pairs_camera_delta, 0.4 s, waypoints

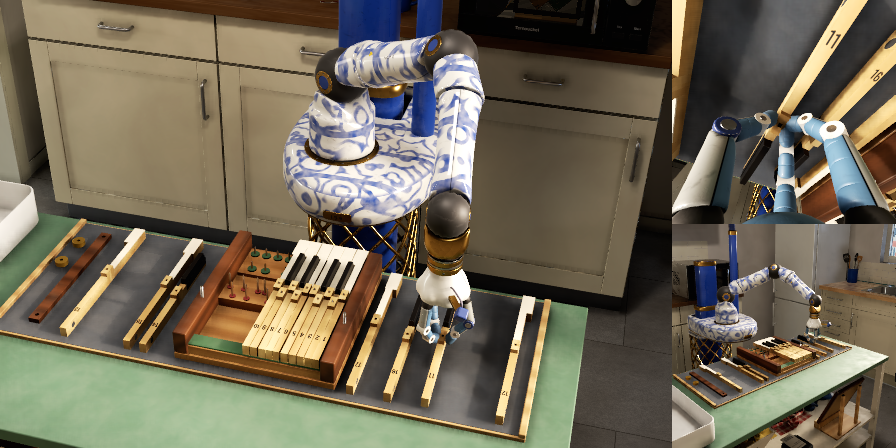R 182 195 1792, 0 83 55, -96 -15 23, 6, tips 0 -16 146, 5 7 143, -5 7 143. Base. Camera 1197, 1 -83 -55

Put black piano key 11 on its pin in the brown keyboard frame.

position x=+0 y=-21 z=-14 grip=+7 thumb thumb_x=+0 thumb_y=+24 thumb_z=-14 index index_x=-21 index_y=-16 index_z=-19 middle middle_x=+20 middle_y=-15 middle_z=-18 | base forward=+0 left=+0 turn_left=+0.0
